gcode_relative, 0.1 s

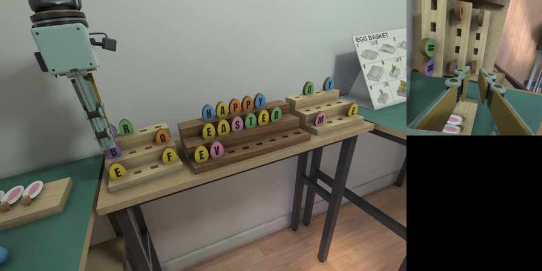R 874 341 945, 0 -1 -100, -100 -6 0, 21. Base. Camera 370 235 1144, 86 -24 -44, -32 -94 -11

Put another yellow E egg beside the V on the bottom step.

G91 G1 X0.7 Y0.0 Z-1.3
